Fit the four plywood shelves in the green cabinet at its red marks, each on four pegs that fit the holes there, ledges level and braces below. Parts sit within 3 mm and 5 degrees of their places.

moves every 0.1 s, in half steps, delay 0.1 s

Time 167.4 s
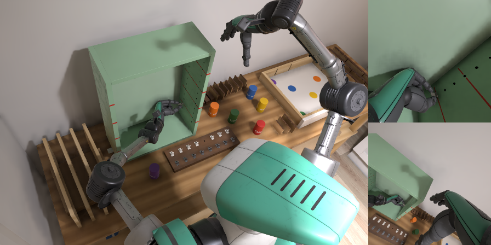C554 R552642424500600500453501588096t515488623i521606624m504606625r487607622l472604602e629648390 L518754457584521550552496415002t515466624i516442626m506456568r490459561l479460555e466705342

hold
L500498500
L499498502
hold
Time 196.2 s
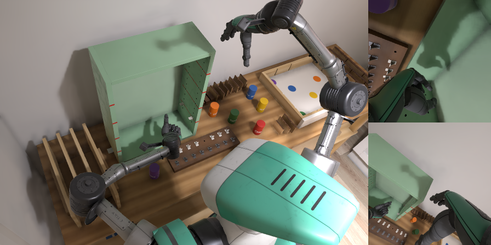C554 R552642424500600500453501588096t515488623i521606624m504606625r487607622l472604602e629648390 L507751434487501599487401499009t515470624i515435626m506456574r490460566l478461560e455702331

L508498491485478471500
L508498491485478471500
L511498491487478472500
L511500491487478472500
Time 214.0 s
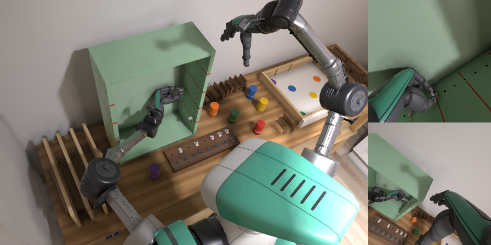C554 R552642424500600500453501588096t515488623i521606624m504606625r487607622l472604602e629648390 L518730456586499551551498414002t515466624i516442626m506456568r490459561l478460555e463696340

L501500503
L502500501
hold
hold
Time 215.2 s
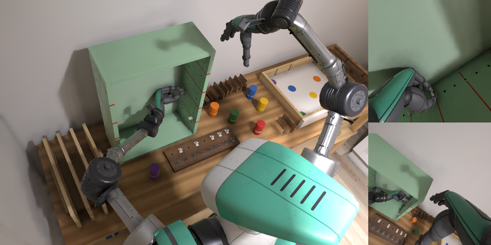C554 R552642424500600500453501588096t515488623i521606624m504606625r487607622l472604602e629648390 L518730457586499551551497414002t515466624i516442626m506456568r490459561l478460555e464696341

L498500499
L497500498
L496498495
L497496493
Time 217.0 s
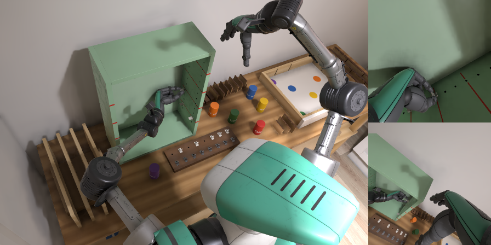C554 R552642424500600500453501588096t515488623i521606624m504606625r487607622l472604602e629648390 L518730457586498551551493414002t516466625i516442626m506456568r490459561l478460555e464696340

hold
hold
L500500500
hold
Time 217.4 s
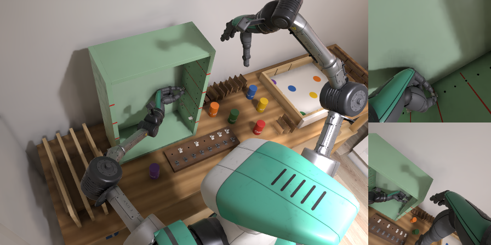C554 R552642424500600500453501588096t515488623i521606624m504606625r487607622l472604602e629648390 L518730457586498551551493414002t516466625i516442626m506456568r490459561l478460555e464695341

hold
hold
L504498501505500503500
L506498502509500508500
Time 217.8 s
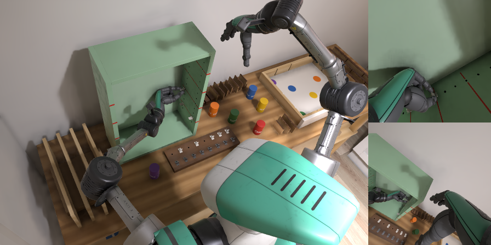C554 R552642424500600500453501588096t515488623i521606624m504606625r487607622l472604602e629648390 L518730457586498551551494414002t516466625i516442626m506456568r490459561l478460555e464696341

L508498503
L508500503t499496498
L506500502
hold
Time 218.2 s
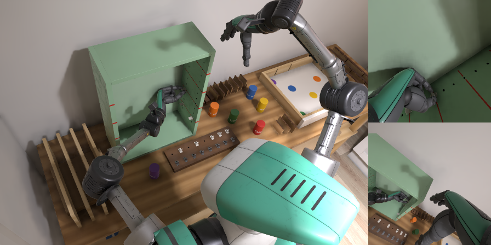C554 R552642424500600500453501588096t515488623i521606624m504606625r487607622l472604602e629648390 L520730458586499551551498414002t515466624i516442626m506456568r490459561l478460555e465696342

hold
Lt500497500i500504499
Lt500499500i500501500
Lt500501500i500499500
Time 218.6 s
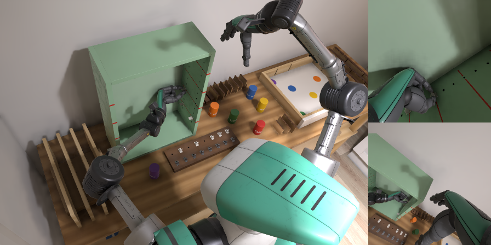C554 R552642424500600500453501588096t515488623i521606624m504606625r487607622l472604602e629648390 L520730458586499551551498414002t514466624i516442626m506456568r490459561l478460555e465696342

Li500499500
Lt500502500i500498500
Lt500503500i499497500
Lt500504500i499496500
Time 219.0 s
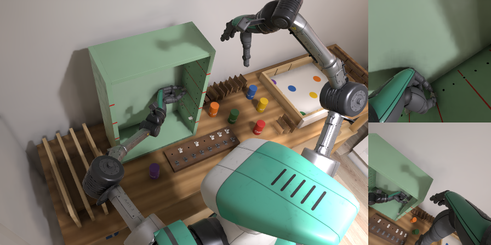C554 R552642424500600500453501588096t515488623i521606624m504606625r487607622l472604602e629648390 L520730458586499551551498414005t514468624i516440626m506456568r490459561l478460555e465696342

Lt500502500i499495500m500500502r500500502l500500502
hold
Lt501500500i500498499m500500502r500501503
Lm500500502r500500502l500500502
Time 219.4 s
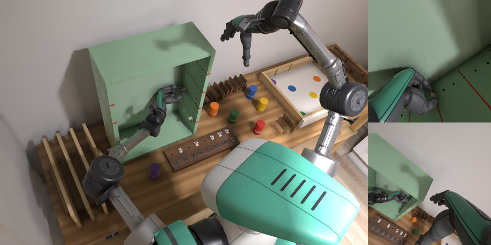C554 R552642424500600500453501588096t515488623i521606624m504606625r487607622l472604602e629648390 L520730458586499551551498414010t514470624i515436626m506456570r490459563l478460556e465696342

L495498497m500500502r500500502
L487498491m500500502r500500502
L477500487m500500502l501500501
L469500482
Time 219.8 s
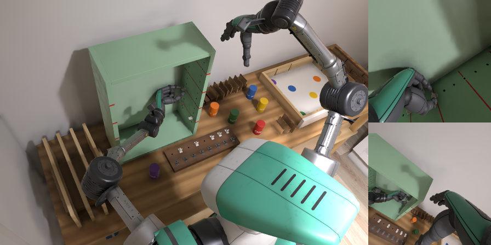C554 R553642424500600500453501588096t515488623i521606624m504606625r487607622l472604602e629648390 L518730456586499551551498414010t515470624i515436625m506456572r490460565l478460558e464696341

L460500474499498497500m500501501l501501501
L458502465498494492500m500501501
L470506468493492481500
L482508476490492472500e483508479
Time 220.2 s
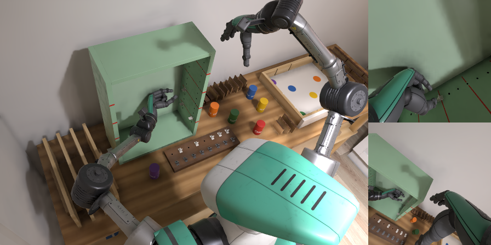C554 R552642424500600500453501588096t515488623i521606624m504606625r487607622l472604602e629648390 L510731451584496554554495416009t515470624i515435625m506457574r490460566l479461559e459696335

L489510483489492466500e491510489
L493512486488492463500
L493512488488490463500
L493512488489490466500
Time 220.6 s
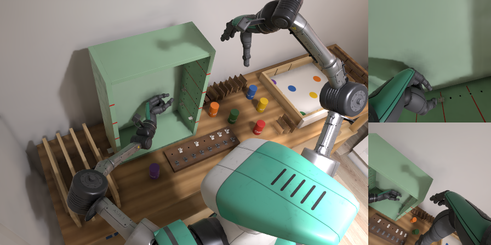C554 R553642424500600500453501588096t515488623i521606624m504606625r487607622l472604602e629648390 L507733447577480560555473421009t515470624i515435625m506457574r490460566l479461559e456698331

L493512488489490466500
L492512490489488466500
L496512492486488467500
L496512492486488467500
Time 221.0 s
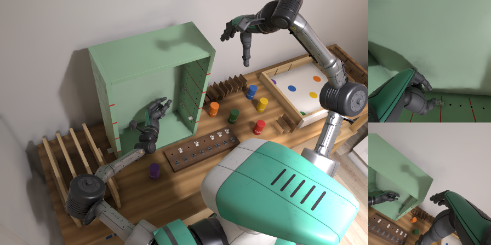C554 R552642424500600500453501588096t515488623i521606624m504606625r487607622l472604602e629648390 L505735445565467569552453429009t515470624i515435625m506457574r490460566l479461559e454702330

L498512492489488466500
L498512492488488468500
L497512493486486467500
L497510493486486467500
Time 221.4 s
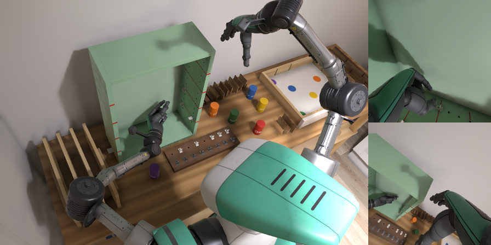C554 R552642424500600500453501588096t515488623i521606624m504606625r487607622l472604602e629648390 L504737444549460578544434439009t515470624i515435625m506457574r490460566l479461559e454704329

L500510493488486468500
L502510494488486468500e504498505
L502512494486486467500
L503510492485486468500
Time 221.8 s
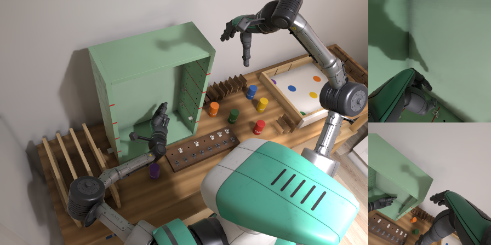C554 R552642424500600500453501588096t515488623i521606624m504606625r487607622l472604602e629648390 L503740443529458586532419450009t515470624i515435625m506457574r490460566l479461559e454704329

L504510493485484468500
L504508493487484470500
L506510492485484468500
L504508491485484468500
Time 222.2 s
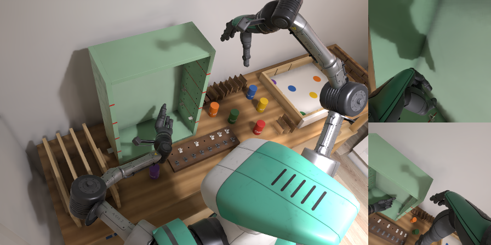C554 R552642424500600500453501588096t515488623i521606624m504606625r487607622l472604602e629648390 L503742442509464593516409463009t515470624i515435625m506457574r490460566l479461559e455704330

L506506492487484470500
L506506492487484470500
L508506491485484468500
L508506491485484468500
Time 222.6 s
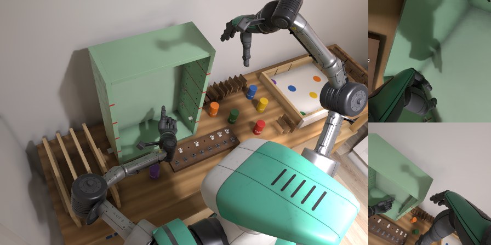C554 R552642424500600500453501588096t515488623i521606624m504606625r487607622l472604602e629648390 L503745440490474596497404474009t515470624i515435625m506457574r490460566l479461559e456705331

L509506489484484470500
L509504489485484471500
L508504488487482470500
L508506488485482468500
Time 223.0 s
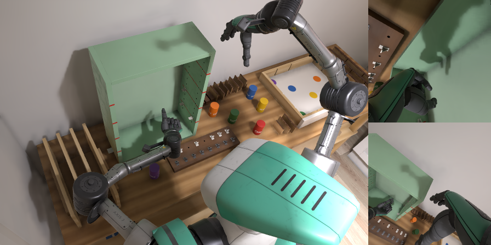C554 R552642424500600500453501588096t515488623i521606624m504606625r487607622l472604602e629648390 L504746438474489596478404483009t515470624i515435625m506457574r490460566l479461559e457705333

L510504488484482470500
L510502488484482470500
L510502488485482471500e503494507
L512502486485482471500
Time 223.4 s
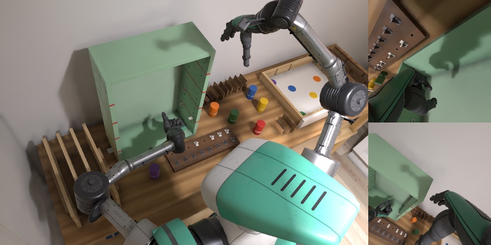C554 R552642424500600500453501588096t515488623i521606624m504606625r487607622l472604602e629648390 L506748435460508591458410490009t515470624i515435625m506457574r490460566l479461559e458705334

L512502486484482470500
L512500486484482470500
L512500486484482470500
L512502486485482471500
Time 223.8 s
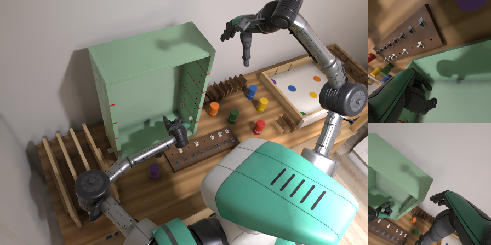C554 R552642424500600500453500588096t515488623i521606624m504606625r487607622l472604602e629648390 L508750431452528583440420492009t515470624i515435625m506457574r490460566l479461559e458705335

L512502486485482471500
L512500486484482470500
L513500487483482472500
L514500486483482472500
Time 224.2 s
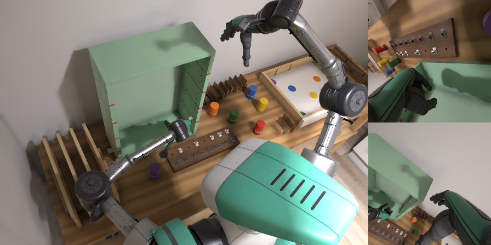C554 R552642424500600500453501588096t515488623i521606624m504606625r487607622l472604602e629648390 L511751428450549571425435492009t515470624i515435625m506457574r490460566l479461559e459706335

L513500484483480472500
L512500486485480471500
L513500487485482471500
L510500488483482472500
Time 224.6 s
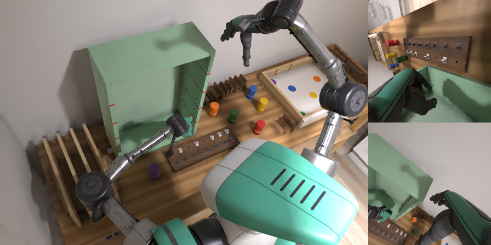C554 R553642424500600500453501588096t515488623i521606624m504606625r487607622l472604602e629648390 L514752424453567557414451487009t515470624i515435625m506457574r490460566l479461559e459708335

L510500488483482472500
L512502486483480472500
L510502488483480472500
L509502489483482472500e499506497
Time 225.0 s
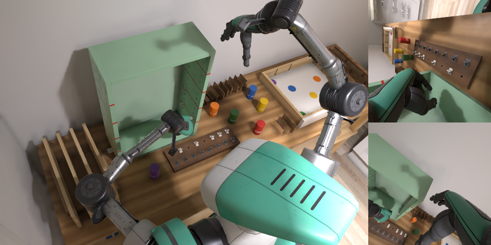C554 R552642424500600500453501588096t515488623i521606624m504606625r487607622l472604602e629648390 L517753421462583541408468479009t515470624i515435625m506457574r490460566l479461559e459710335

L510504488483482472500
L509504489482480473500
L509506489482480473500
L508508491482480473500
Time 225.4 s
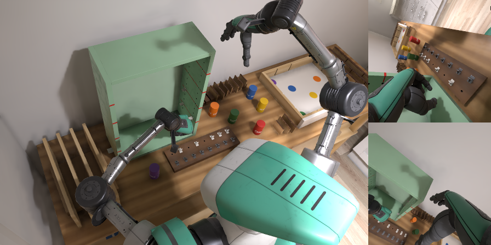C554 R552642424500600500453501588096t515488623i521606624m504606625r487607622l472604602e629648390 L519754418475594525406484469009t515470624i515435625m506457574r490460566l479461559e459713334

L507508493483480472500
L508510491482480473500
L506512492483482475500
L504516493485482476500
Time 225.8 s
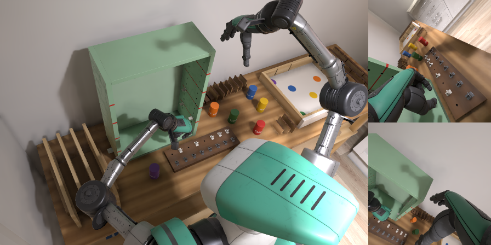C554 R552642424500600500453501588096t515488623i521606624m504606625r487607622l472604602e629648390 L522756415493599509410497456009t515470624i515435625m506457574r490460566l479461559e459717333

L504522493486484481500
L504530493490490486500
L503532495
L502526497502500501500
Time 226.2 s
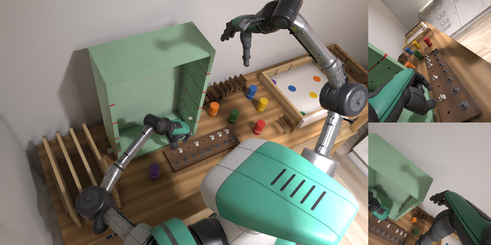C554 R552642424500600500453501588096t515488623i521606624m504606625r487607622l472604602e629648390 L523762413505600500415505447009t515470624i515435625m506457574r490460566l479461559e459722330

L499516497
L501504498
hold
hold
L502514497
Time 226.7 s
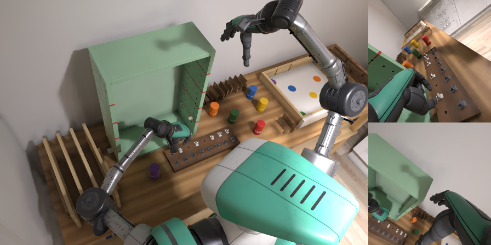C554 R552642424500600500453501588096t515488623i521606624m504606625r487607622l472604602e629648390 L523765413504600501415504448009t515470624i515435625m506457574r490460566l479461559e459723329

L503528495
L503530492e499506494
L502524494
L502514497
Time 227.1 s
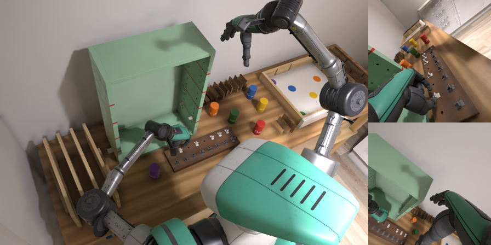C554 R552642424500600500453501588096t515488623i521606624m504606625r487607622l472604602e629648390 L524770412504600501415504448009t515470624i515435625m506457574r490460566l479461559e459725329

L501508498
hold
hold
hold
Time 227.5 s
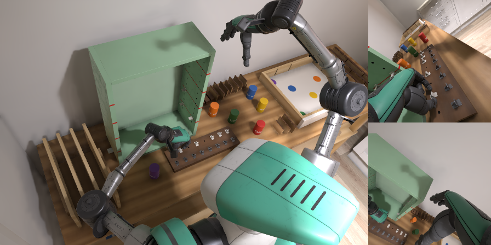C554 R552642424500600500453501588096t515488623i521606624m504606625r487607622l472604602e629648390 L524772412504600501415504448009t515470624i515435625m506457574r490460566l479461559e459726328

L501500498500502500500
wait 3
L498500499
hold
hold
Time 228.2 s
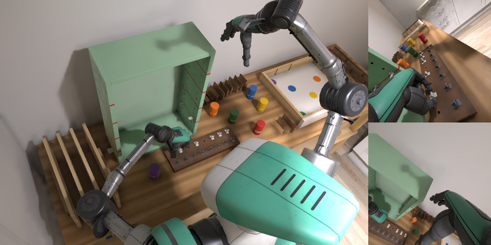C554 R552642424500600500453501588096t515488623i521606624m504606625r487607622l472604602e629648390 L524772412504600501414504448009t515470624i515435625m506457574r490460566l479461559e459726328

hold
Lt500496500i500503500
hold
Lt500496500i500503500
Lt500496500i500503500
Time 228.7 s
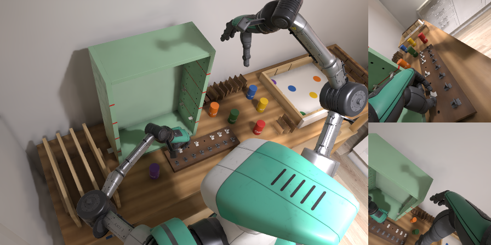C554 R552642424500600500453501588096t515488623i521606624m504606625r487607622l472604602e629648390 L524772411504600501414504448005t515467624i515438625m506457574r490460566l479461559e459726328

Li500503500
Lt500497500i501504500
Lt500500499i500501500
Lt500497499i500503499m500500498r500500498l500500499
